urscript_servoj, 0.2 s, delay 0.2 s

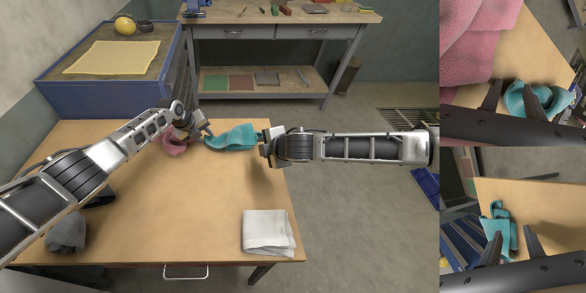R joints 72 41 -106 99 24 -44 -14, 536 -139 867, 64 19 -74, -71 -20 -67, 37. L joints 52 8 -51 44 59 -54 -139, 622 53 828, 33 -41 -85, 28 -82 50, 37. Torso joints 477. Base. Head 0 49. Camera 118 0 1347, 66 0 -75, 0 -100 0
servoj([1.2505, 0.7149, -1.8571, 1.7261, 0.4232, -0.7685, -0.2360]) # right
rq_move(169) # right
servoj([0.9160, 0.1400, -0.8858, 0.7592, 1.0277, -0.9483, -2.4283]) # left
rq_move(169) # left
set_torso([0.477])
set_base([0.000, 0.000, 0.0000])
set_head([-0.0008, 0.8513])

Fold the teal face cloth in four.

servoj([1.2504, 0.7147, -1.8572, 1.7250, 0.4238, -0.7673, -0.2365]) # right
servoj([0.9174, 0.1328, -0.8843, 0.7404, 1.0296, -0.9400, -2.4387]) # left
rq_move(211) # left
set_head([-0.0035, 0.8532])
